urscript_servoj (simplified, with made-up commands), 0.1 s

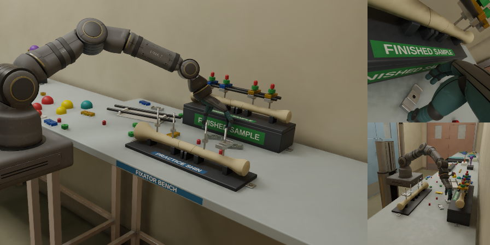R joints 2 56 -44 69 25 34 21, 577 -320 42, 0 0 -100, 52 -85 0, 63, tips 13 1 105, 20 77 105, 5 77 105. Torso joints 528. Base. Camera -409 -929 423, 76 57 -31, 62 -78 7
servoj([0.0422, 0.9818, -0.7745, 1.1971, 0.4414, 0.5932, 0.3620])
rq_move(56)
set_thumb([0.013, 0.001, 0.105])
set_index([0.020, 0.077, 0.105])
set_middle([0.005, 0.077, 0.105])
set_torso([0.528])
set_base([0.000, 0.000, 0.0000])

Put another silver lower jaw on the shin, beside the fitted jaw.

servoj([0.0546, 0.9918, -0.7614, 1.1926, 0.4458, 0.5728, 0.3474])
rq_move(57)
set_thumb([0.012, 0.002, 0.104])
set_index([0.020, 0.076, 0.105])
set_middle([0.005, 0.076, 0.105])
set_base([0.000, 0.000, -0.0001])
